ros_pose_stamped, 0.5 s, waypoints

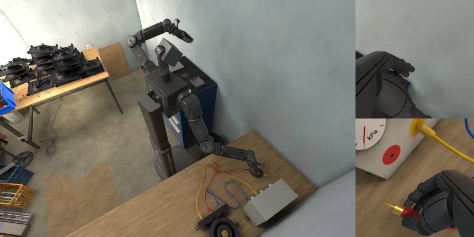R 297 -711 76, 68 -44 -59, -72 -22 -66, 10, tips 12 26 104, 21 48 105, 4 49 105, -9 36 47, -18 35 42. L 444 226 671, 20 -82 -54, -83 -43 36, 81, tips 13 10 103, 18 -89 104, 3 -89 105, -11 -90 102, -24 -88 86. Base. Camera -376 -770 1296, 34 54 -77, 79 -61 -8
right_pose: {position: {x: 0.2975, y: -0.7109, z: 0.0763}, orientation: {x: -0.643, y: 0.617, z: -0.445, w: 0.084}}
right_gripper: {position: 0.0099}
right_thumb: {thumb_x: 0.0119, thumb_y: 0.0259, thumb_z: 0.1045}
right_index: {index_x: 0.0209, index_y: 0.0476, index_z: 0.1052}
right_middle: {middle_x: 0.0045, middle_y: 0.0494, middle_z: 0.1048}
right_ring: {ring_x: -0.0088, ring_y: 0.0360, ring_z: 0.0473}
right_little: {little_x: -0.0182, little_y: 0.0349, little_z: 0.0424}
left_pose: {position: {x: 0.4437, y: 0.2257, z: 0.6710}, orientation: {x: 0.790, y: -0.381, z: 0.305, w: 0.372}}
left_gripper: {position: 0.0806}
left_thumb: {thumb_x: 0.0127, thumb_y: 0.0103, thumb_z: 0.1033}
left_index: {index_x: 0.0178, index_y: -0.0890, index_z: 0.1043}
left_middle: {middle_x: 0.0033, middle_y: -0.0895, middle_z: 0.1053}
left_ring: {ring_x: -0.0106, ring_y: -0.0901, ring_z: 0.1021}
left_little: {little_x: -0.0236, little_y: -0.0879, little_z: 0.0857}
base: {forward: 0.0000, left: 0.0000, turn_left: 0.000}

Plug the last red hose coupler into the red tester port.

right_pose: {position: {x: 0.2450, y: -0.7357, z: 0.0591}, orientation: {x: -0.501, y: 0.729, z: -0.453, w: 0.111}}
right_gripper: {position: 0.0000}
right_thumb: {thumb_x: 0.0163, thumb_y: 0.0489, thumb_z: 0.0955}
right_index: {index_x: 0.0178, index_y: 0.0364, index_z: 0.1004}
right_middle: {middle_x: 0.0042, middle_y: 0.0398, middle_z: 0.1002}
right_ring: {ring_x: -0.0090, ring_y: 0.0362, ring_z: 0.0472}
right_little: {little_x: -0.0179, little_y: 0.0349, little_z: 0.0423}
left_pose: {position: {x: 0.4438, y: 0.2256, z: 0.6709}, orientation: {x: 0.789, y: -0.381, z: 0.306, w: 0.372}}
